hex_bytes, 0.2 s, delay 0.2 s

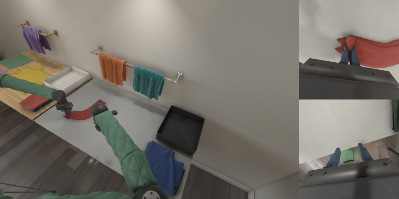R -211 796 483, 0 100 2, 83 1 -55, 55. L -616 992 769, 0 100 0, 100 0 8, 7. Base. Camera 1011, 6 70 71, 100 -9 0

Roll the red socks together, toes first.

8367BF77B86189466580580283970C803801833F3C800800800
